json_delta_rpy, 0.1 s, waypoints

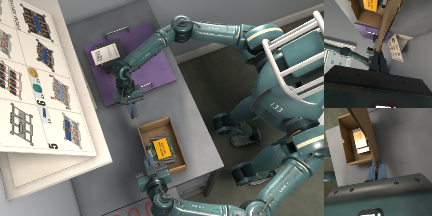R 602 -132 963, 1 52 -85, 100 -3 0, 4. L 600 76 1055, 0 -89 -46, 100 1 -3, 3. Base. Camera 594 409 2301, -7 -37 -93, -95 30 -4

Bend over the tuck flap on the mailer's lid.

{"right": {"position": {"x": -1.0, "y": -0.3, "z": 0.5}, "rotation": {"roll": 0.3, "pitch": 0.0, "yaw": 0.0}, "grip": 0.00}, "left": {"position": {"x": -4.4, "y": -0.7, "z": 0.0}, "rotation": {"roll": 0.1, "pitch": -10.4, "yaw": 0.2}, "grip": 0.00}, "base": {"forward": 0.7, "left": -0.2, "turn_left": 0.0}}
